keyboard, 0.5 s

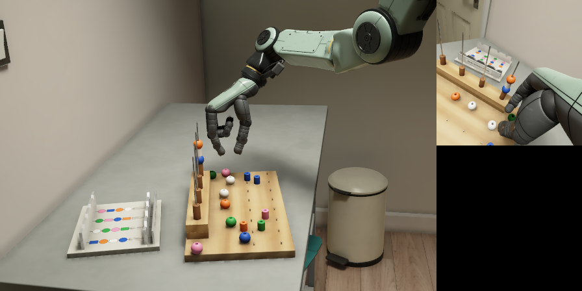R 2 465 1224, 2 97 -26, -100 -1 -9, 8, tips 20 37 149, 21 75 150, 8 52 90, -13 48 79. Camera 567, -2 35 94, 100 5 0

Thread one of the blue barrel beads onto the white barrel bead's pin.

> d34 f38 k2 e3 z2
